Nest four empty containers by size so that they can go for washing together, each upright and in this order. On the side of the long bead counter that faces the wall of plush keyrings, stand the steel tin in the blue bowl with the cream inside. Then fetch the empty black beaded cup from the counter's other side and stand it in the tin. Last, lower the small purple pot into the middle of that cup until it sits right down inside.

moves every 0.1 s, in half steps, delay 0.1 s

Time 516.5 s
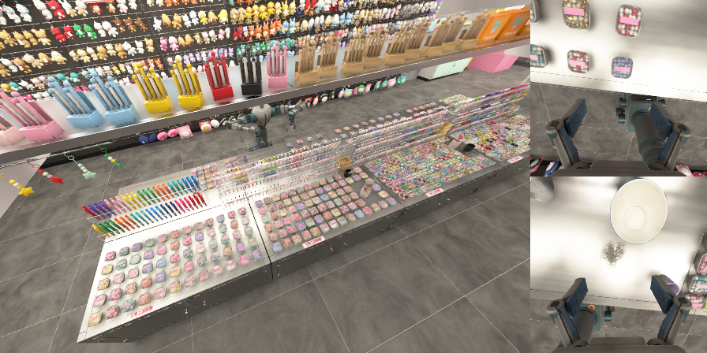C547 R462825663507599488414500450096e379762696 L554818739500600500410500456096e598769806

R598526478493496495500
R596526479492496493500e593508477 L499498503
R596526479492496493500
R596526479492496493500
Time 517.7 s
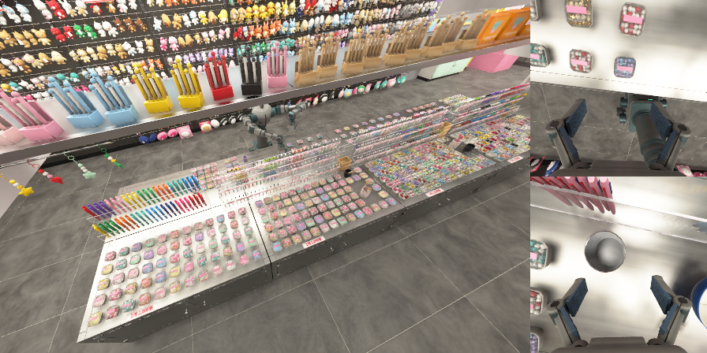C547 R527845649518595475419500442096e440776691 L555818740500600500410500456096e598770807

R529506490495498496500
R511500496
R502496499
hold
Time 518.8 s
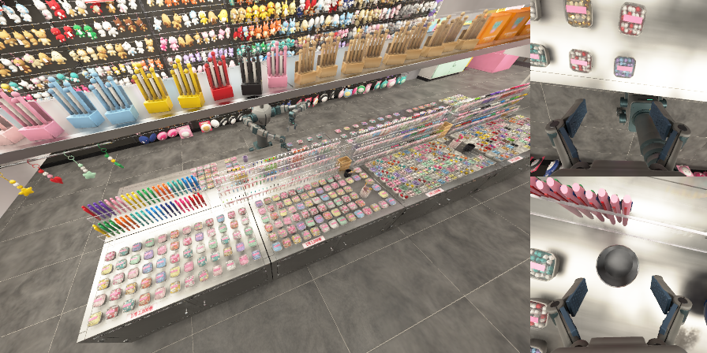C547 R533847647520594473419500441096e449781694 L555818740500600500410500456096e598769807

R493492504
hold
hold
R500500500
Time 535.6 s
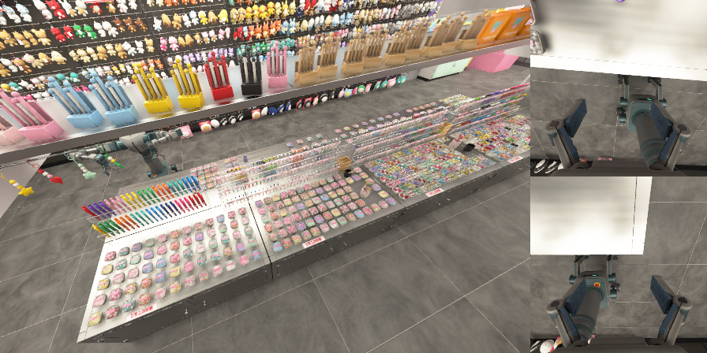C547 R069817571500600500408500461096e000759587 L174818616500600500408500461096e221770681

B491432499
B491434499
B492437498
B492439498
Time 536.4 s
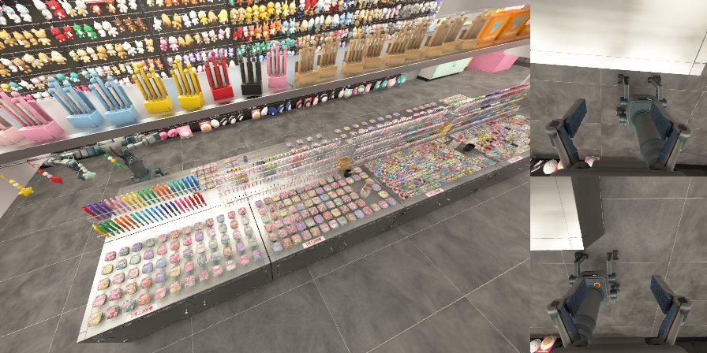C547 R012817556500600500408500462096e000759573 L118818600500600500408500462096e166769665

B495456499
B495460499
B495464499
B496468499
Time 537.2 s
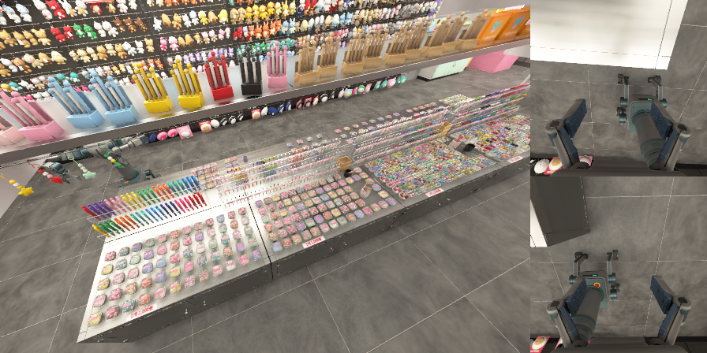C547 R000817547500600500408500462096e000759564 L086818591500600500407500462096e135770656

B499492500
hold
hold
hold
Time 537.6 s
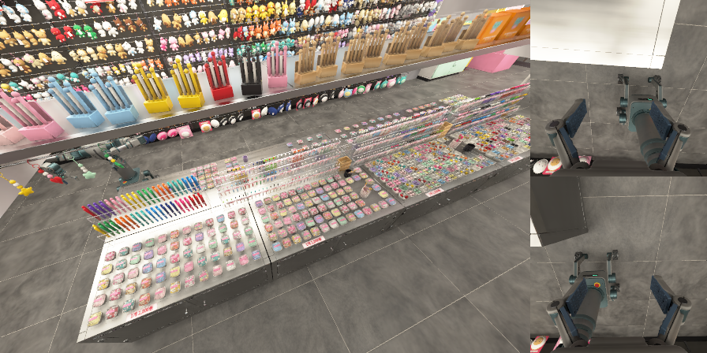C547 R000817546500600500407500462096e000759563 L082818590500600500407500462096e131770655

hold
hold
hold
hold
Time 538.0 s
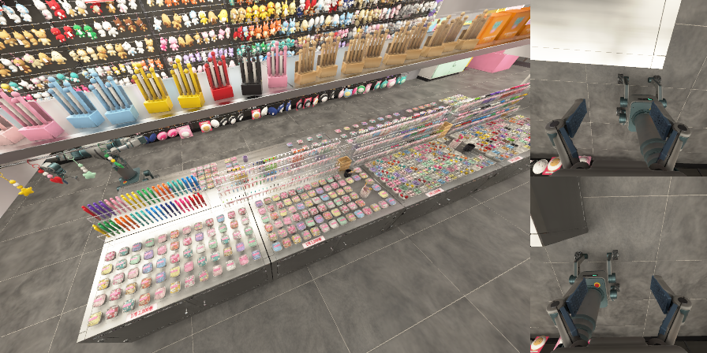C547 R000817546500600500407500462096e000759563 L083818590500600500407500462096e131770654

B501498502
B502494504
B502490506
B503487508
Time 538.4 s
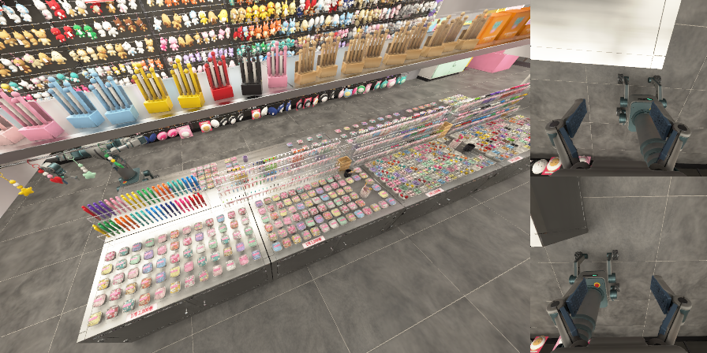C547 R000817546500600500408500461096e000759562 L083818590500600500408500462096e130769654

B505484510
B506481512
B506478514
B507475516
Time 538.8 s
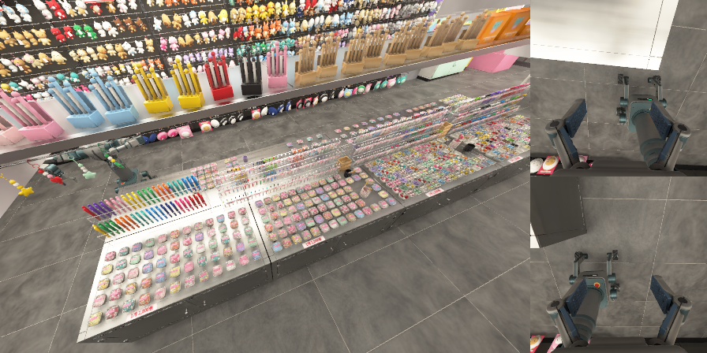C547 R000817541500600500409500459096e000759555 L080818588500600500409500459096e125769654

B508472518
B509469520
B510466522
B511463523
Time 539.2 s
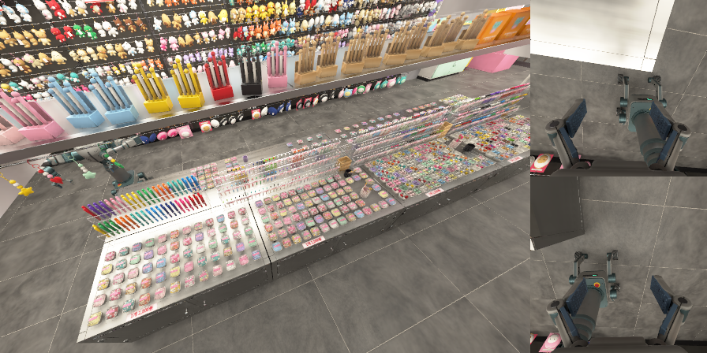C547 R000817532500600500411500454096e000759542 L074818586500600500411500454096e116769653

B511460525
B512457527
B513454529
B514452530
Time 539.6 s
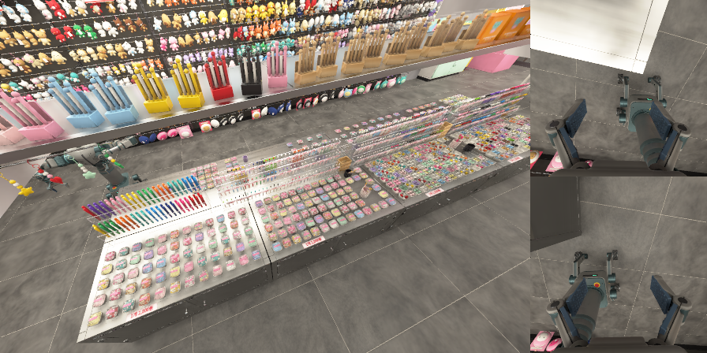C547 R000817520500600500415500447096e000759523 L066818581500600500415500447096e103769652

B515450532
B516448533
B517446535
B517443536
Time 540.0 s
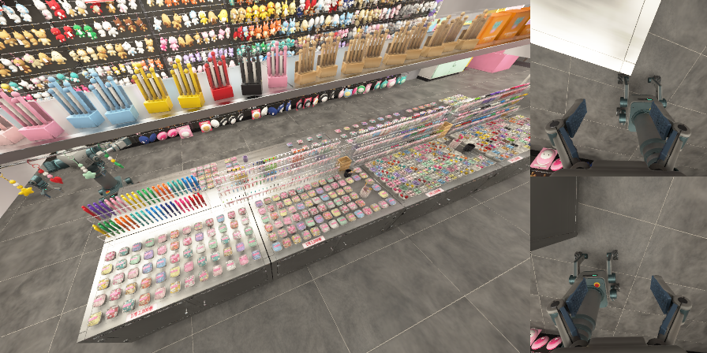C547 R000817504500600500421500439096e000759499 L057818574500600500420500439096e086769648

B517441537
B518440538
B519438539
B520436541
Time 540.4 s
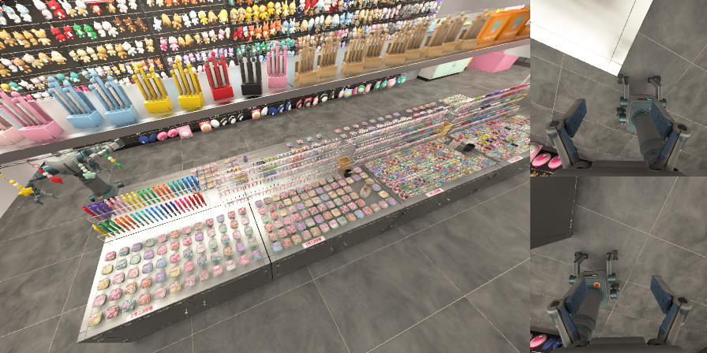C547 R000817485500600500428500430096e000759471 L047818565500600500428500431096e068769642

B520435542
B521434542
B521433543
B521432544
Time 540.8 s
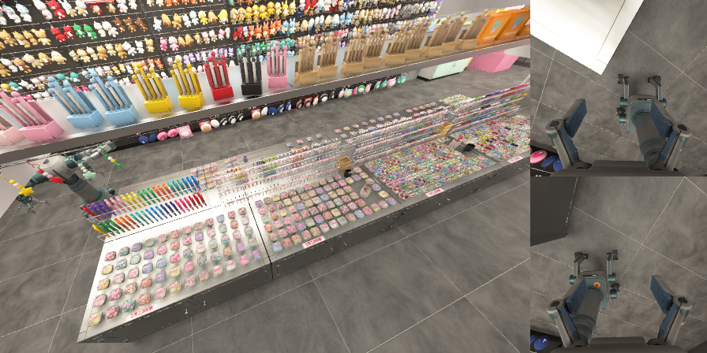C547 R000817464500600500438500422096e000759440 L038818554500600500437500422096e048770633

B521430544
B522429544
B522429545
B522429545
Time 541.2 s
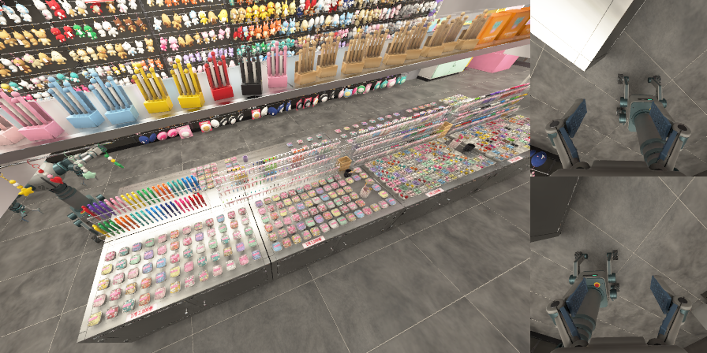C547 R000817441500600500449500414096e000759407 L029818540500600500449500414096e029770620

B522429546
B523429546
B522429545
B522428545
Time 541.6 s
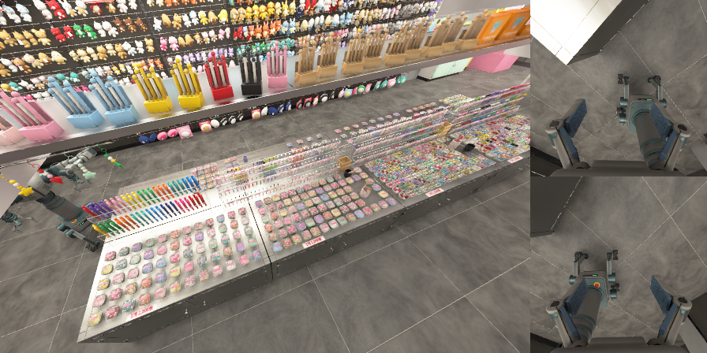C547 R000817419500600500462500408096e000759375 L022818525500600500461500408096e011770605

B522429546
B522429545
B522430544
B522431544
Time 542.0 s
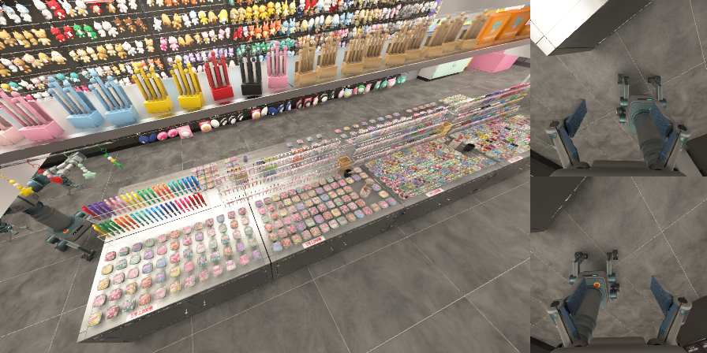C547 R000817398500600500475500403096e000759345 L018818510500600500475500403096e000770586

B521432544
B521432543
B521433542
B520435542
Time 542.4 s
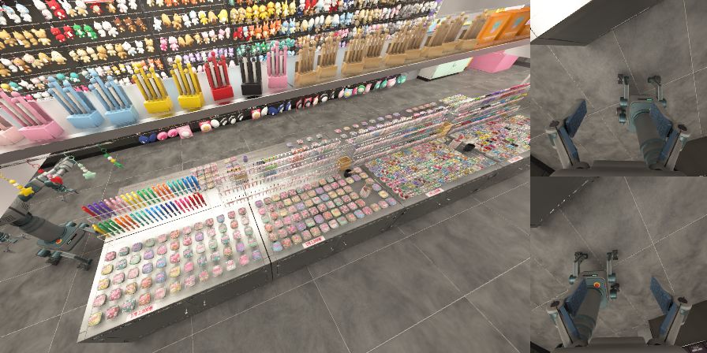C547 R002817380500600500488500401096e000759319 L015818494500600500488500401096e000770567

B519437541
B519438539
B518440538
B518442537
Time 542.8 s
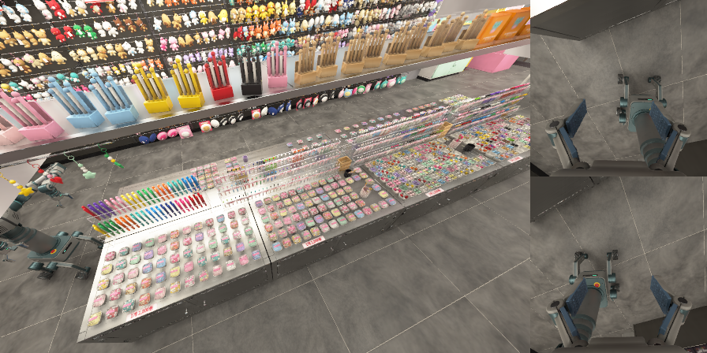C547 R017817364500600500501500400096e000759297 L015818479500600500501500400096e000770548

B517444536
B516446535
B516448533
B515450531
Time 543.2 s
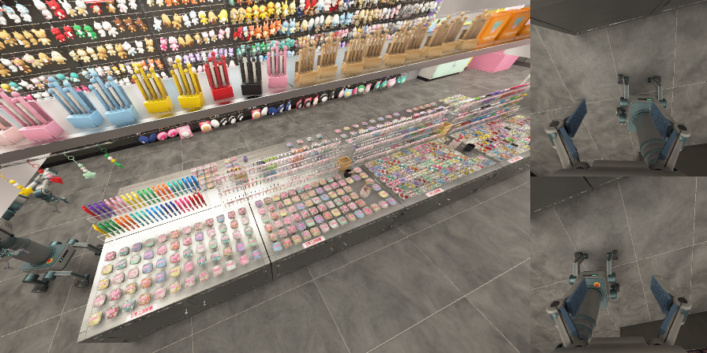C547 R031817352500600500512500401096e000759281 L017818466500600500512500401096e000770530

B514452530
B513455529
B513458527
B512460525
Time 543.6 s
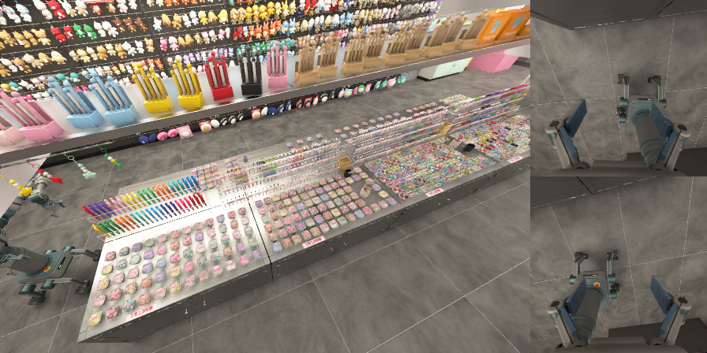C547 R044817343500600500522500402096e014759269 L019818455500600500521500402096e000770514

B511463523
B509466522
B509469520
B508472518
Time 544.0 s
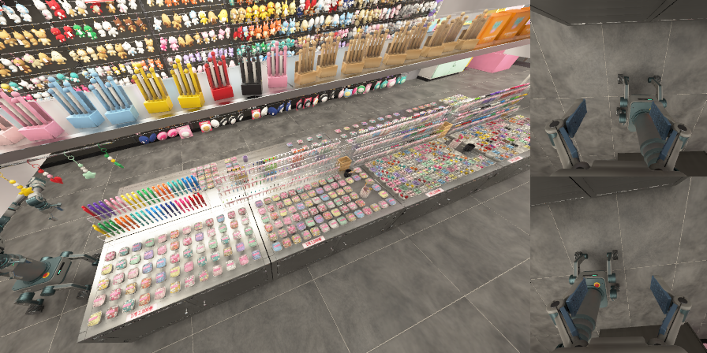C547 R055818337500600500529500404096e030759261 L022818447500600500528500404096e000770502

B507475516
B506478514
B505481512
B504484510
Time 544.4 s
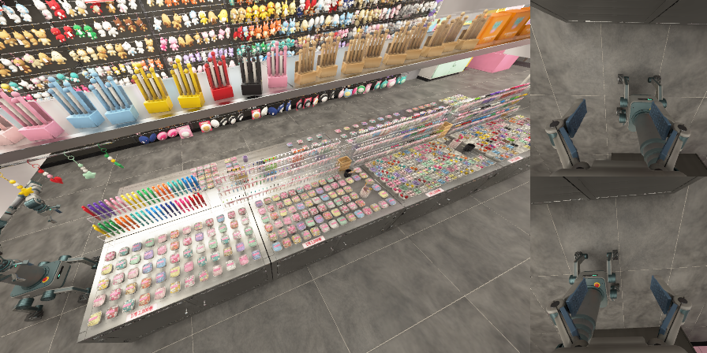C547 R062817334500600500534500406096e041759256 L023818442500600500533500406096e000770493

L497498502 B504487507
B503491505
B501495504
B500498502
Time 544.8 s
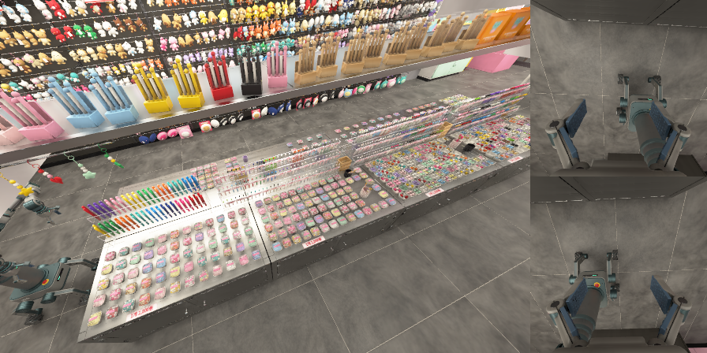C547 R066817332500600500536500407096e047759254 L025818439500600500536500407096e000770489

B500498501
B499496502
B498493504
B497489506
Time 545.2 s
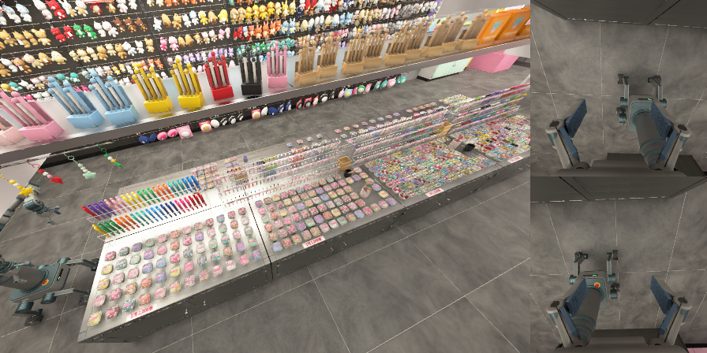C547 R066817332500600500537500407096e048759253 L024818439500600500536500407096e000770488

B495486509
B494483511
B494481512
B493478514
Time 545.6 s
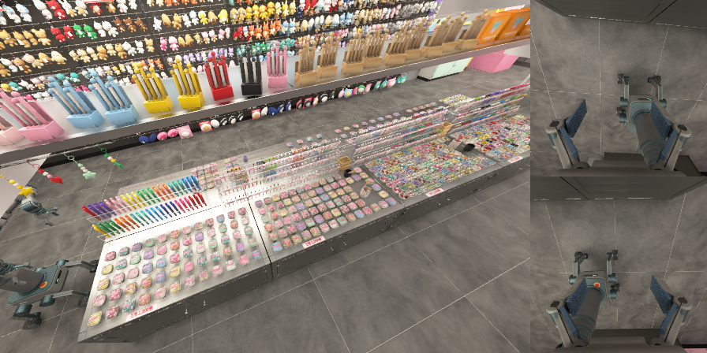C547 R067817329500600500539500408096e051759249 L022818435500600500539500408096e000769482

B492475516
B491471517
B490468519
B489466521
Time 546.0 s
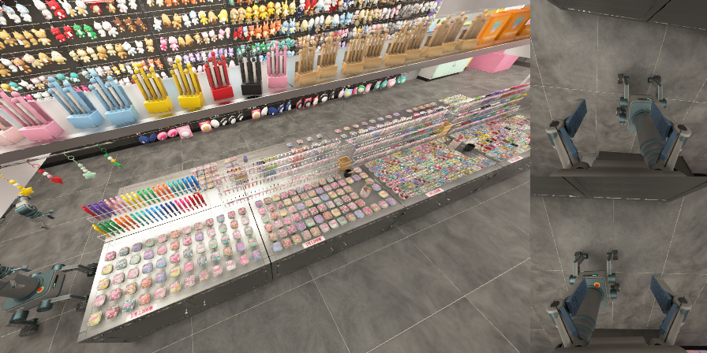C547 R069817324500600500543500410096e056759243 L019818427500600500543500410096e000769471

B488463523
B487460525
B487458526
B487455527
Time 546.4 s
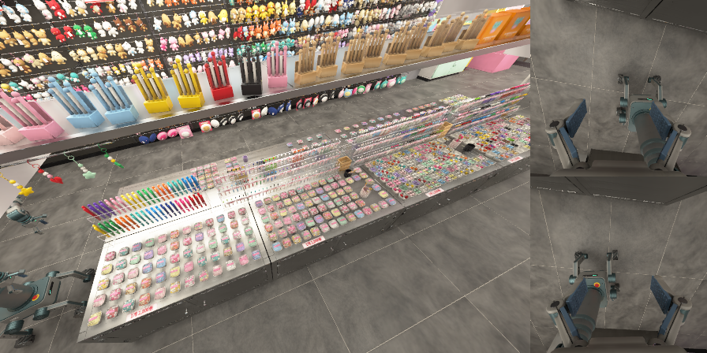C547 R071817316500600500550500413096e064759234 L014818415500600500549500413096e000769454

B486452529
B485450531
B484448532
B483446533
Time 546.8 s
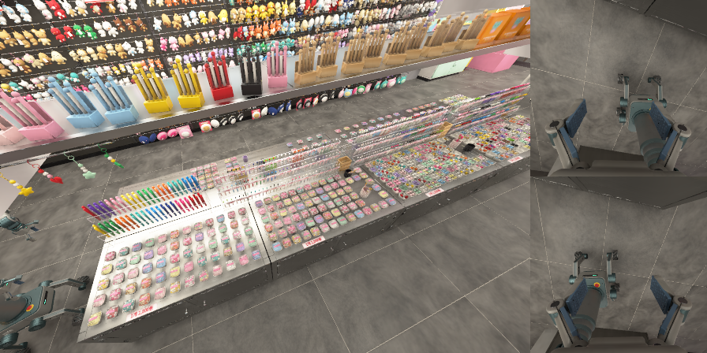C547 R076817306500600500557500418096e076759224 L010818400500600500557500418096e000769433

B483444535
B483442536
B482440537
B481438538
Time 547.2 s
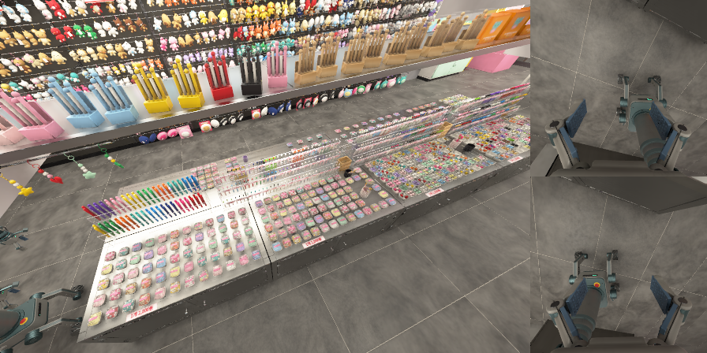C547 R082817294500600500566500424096e091759214 L006818381500600500565500424096e000769406

B481436539
B481435539
B480434540
B480433541
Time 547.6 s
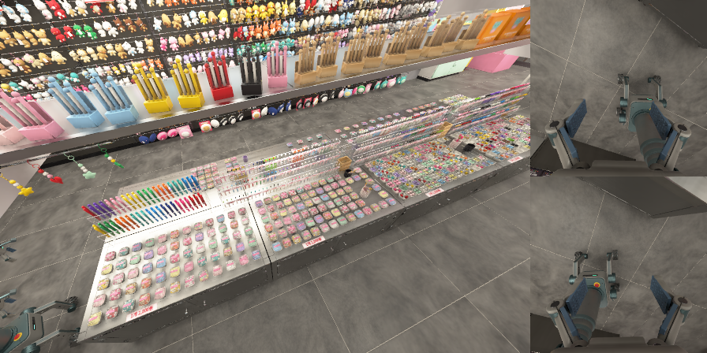C547 R090817282500600500574500433096e109759203 L005818359500600500574500433096e000769375

B480431542
B480430543
B480430543
B479429543
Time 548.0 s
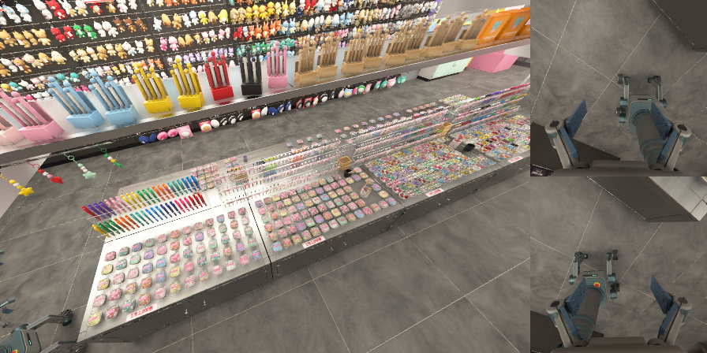C547 R101817271500600500582500443096e130759195 L006818336500600500582500443096e000769341

B479428544
B479428544
B479428544
B479428544
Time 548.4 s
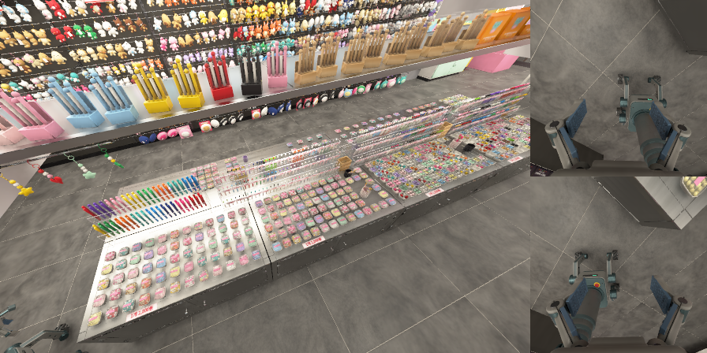C547 R113817260500600500589500455096e152759189 L011818312500600500589500454096e000769306

B479428544
B479428544
B480428544
B480429544
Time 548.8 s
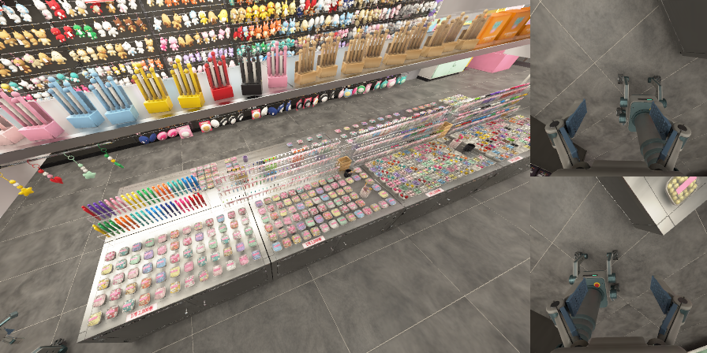C547 R127817251500600500595500467096e176759186 L019818288500600500594500467096e000770272

B479430543
B479431543
B480431542
B481432541
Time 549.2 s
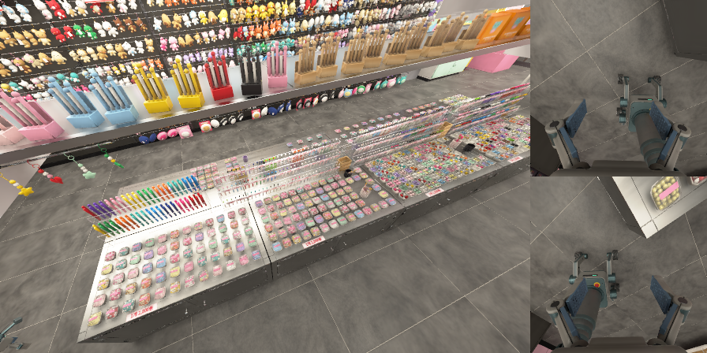C547 R142817244500600500598500480096e198759186 L029818267500600500598500480096e000770240

B481433541
B481435540
B481436539
B481438538
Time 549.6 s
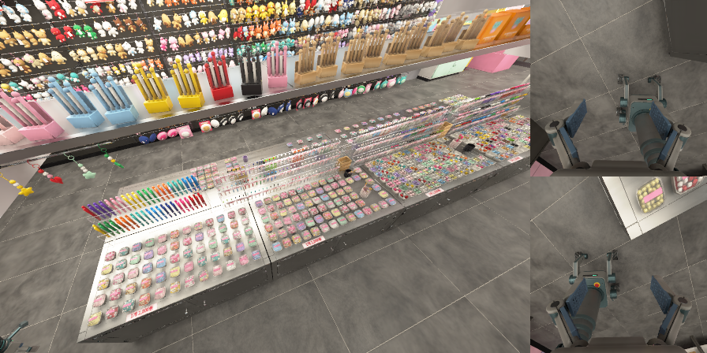C547 R157817240500600500600500493096e220759190 L042818248500600500600500493096e000770212

B482440537
B482442536
B483443535
B484445534
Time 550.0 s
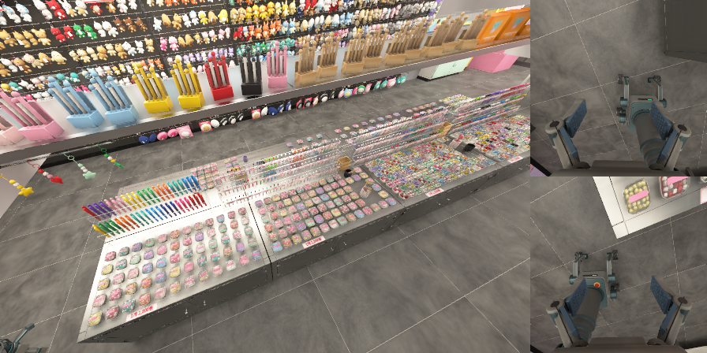C547 R171817238500600500600500505096e239759195 L056818232500600500600500504096e000770188

B484447532
B484450531
B485452530
B486454528
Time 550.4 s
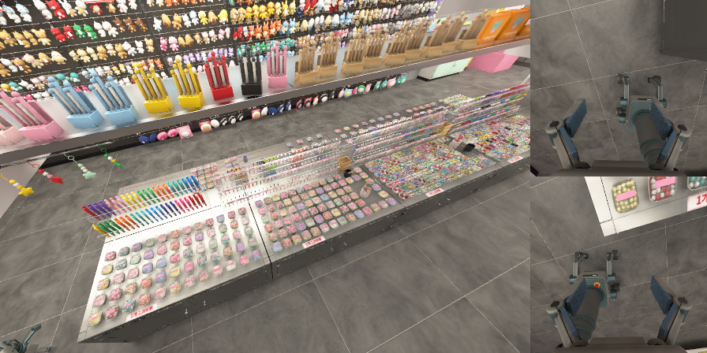C547 R183817237500600500599500515096e255759201 L069818220500600500599500514096e007770169

B487457526
B488460525
B488462523
B489465521
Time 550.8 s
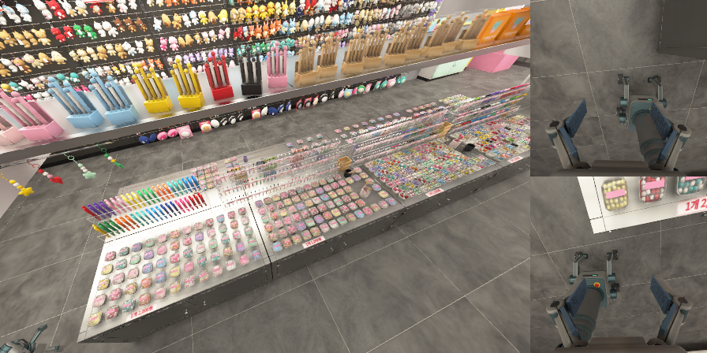C547 R193817237500600500597500523096e268759208 L081818211500600500597500522096e023770155

B490468520
B491471518
B492474516
B493477515
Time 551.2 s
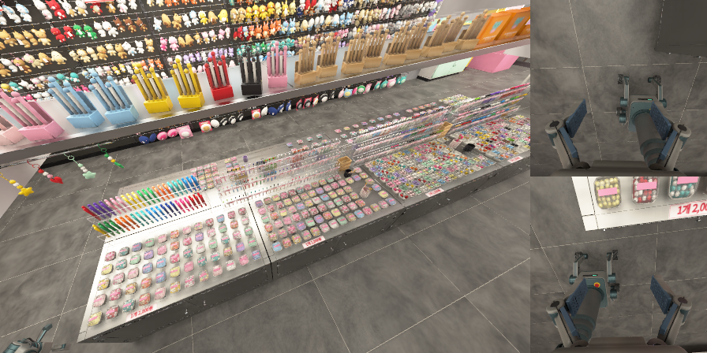C547 R201817238500600500596500529096e278759213 L091818205500600500596500528096e036770145

B493479513
B494482510
B495486508
B497489507
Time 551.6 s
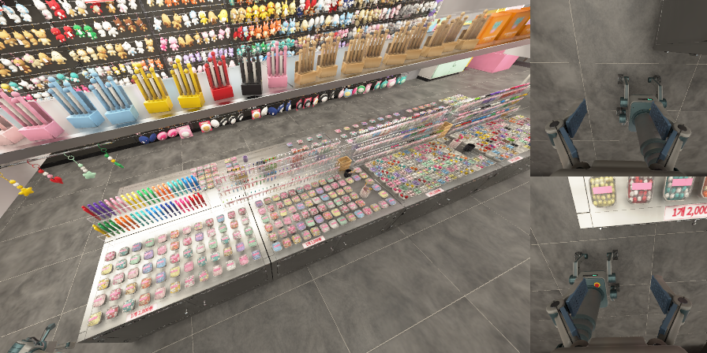C547 R206817239500600500595500533096e283759217 L097818201500600500595500532096e045770140

B498492505
B498496503
hold
hold
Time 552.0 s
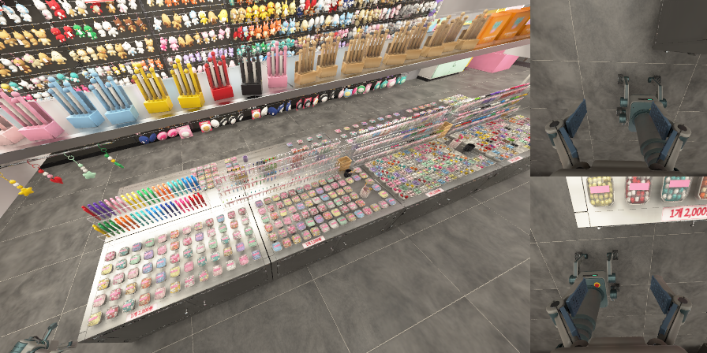C547 R208818239500600500594500534096e285759219 L100818200500600500594500534096e049770137

hold
hold
hold
hold
